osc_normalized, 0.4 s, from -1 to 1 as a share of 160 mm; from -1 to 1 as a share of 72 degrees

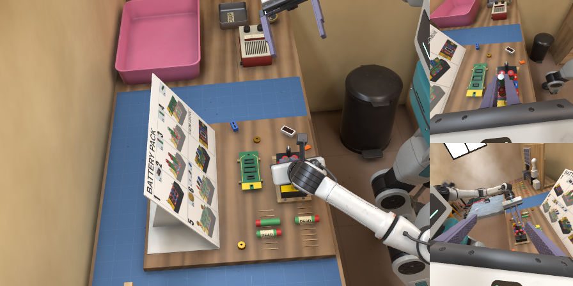R 455 -106 363, -12 90 -41, 90 -7 -42, 128. L 500 94 113, 11 -73 -67, -99 -15 0, 17. Base. Camera 606 1026 1266, 6 -66 -75, -100 1 -9

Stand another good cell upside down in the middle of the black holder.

[0.000, 0.000, 0.000, 0.000, 0.000, 0.000, -1.00, 0.001, 0.005, -0.061, 0.000, 0.000, 0.000, 1.00, 0.000, 0.000, 0.000]
